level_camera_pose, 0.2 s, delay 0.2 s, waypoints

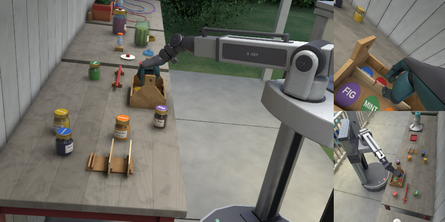R -11 641 1529, -5 100 2, -100 -5 -4, 22, tips 14 29 122, 24 67 123, 7 66 123, -8 30 76, -18 31 67. Base. Camera 1523, 6 45 89, 99 -12 0
R497660632495600502400495496022t500500500i500500500m500500500r500500500l500500500 B500500500

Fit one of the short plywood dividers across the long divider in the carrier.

R481653617495600502400495496023i500499500r500501502l500501504
